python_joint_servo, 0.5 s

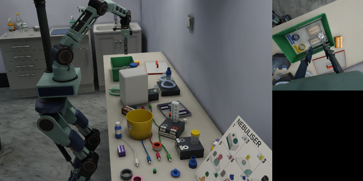R joints -33 44 28 73 -17 62 63, 415 484 181, -1 12 -99, 5 99 12, 44. Torso joints 347. Base. Camera 362 -1514 793, 6 90 -43, 100 -7 -2
arm.servo_j([-0.569, 0.764, 0.497, 1.281, -0.293, 1.087, 1.108])
arm.gripper.move(0.044)
torso.move(0.347)
base.move(0.000, 0.000, 0.000)

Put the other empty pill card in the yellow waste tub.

arm.servo_j([-0.647, 0.908, 0.500, 1.136, -0.343, 1.085, 1.003])
